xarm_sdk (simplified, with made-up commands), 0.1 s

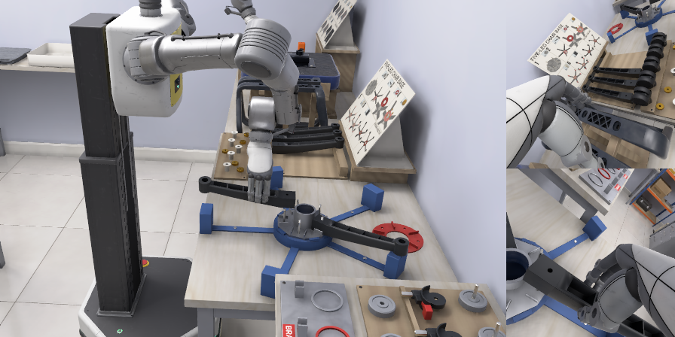R 402 -293 914, -4 17 -98, -2 -98 -17, 28, tips 15 28 134, 25 71 135, 6 72 135, -11 71 132. L 365 580 1093, 0 0 -100, -77 64 0, 104, tips 9 10 133, 25 -112 135, 6 -113 135, -11 -113 131. Base. Camera 380 -1512 1620, 0 89 -46, 100 2 4
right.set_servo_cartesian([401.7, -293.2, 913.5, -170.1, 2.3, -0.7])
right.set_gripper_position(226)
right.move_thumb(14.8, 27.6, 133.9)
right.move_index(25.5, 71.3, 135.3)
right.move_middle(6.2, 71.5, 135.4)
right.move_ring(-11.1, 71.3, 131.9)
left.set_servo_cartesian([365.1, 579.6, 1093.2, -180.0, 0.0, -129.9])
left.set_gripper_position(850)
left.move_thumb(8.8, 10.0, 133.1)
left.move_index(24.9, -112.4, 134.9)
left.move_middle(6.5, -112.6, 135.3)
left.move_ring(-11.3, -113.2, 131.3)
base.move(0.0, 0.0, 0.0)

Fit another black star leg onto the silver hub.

right.set_servo_cartesian([400.2, -294.7, 905.8, -169.8, 3.2, -0.2])
right.set_gripper_position(105)
right.move_thumb(19.5, 66.7, 117.9)
right.move_index(22.8, 50.2, 128.1)
right.move_middle(6.3, 59.8, 131.1)
right.move_ring(-10.9, 63.3, 129.0)
left.set_servo_cartesian([365.0, 579.6, 1093.2, -180.0, 0.0, -129.9])
left.move_thumb(8.8, 9.9, 133.1)
left.move_index(24.9, -112.5, 134.8)
base.move(0.1, 0.0, 0.0)
